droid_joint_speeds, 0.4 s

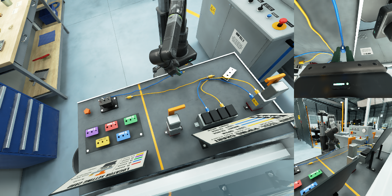R joints 38 25 78 29 92 -118, 419 -219 59, 12 53 -84, -97 22 0, 17. Torso joints 296. Base. Camera 875 -513 789, -47 4 -88, 40 90 -17

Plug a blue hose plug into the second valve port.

[-0.18, -0.17, -0.03, 0.16, -0.43, 1.07, 1.00, 0.000, 0.000, 0.000, 0.000]
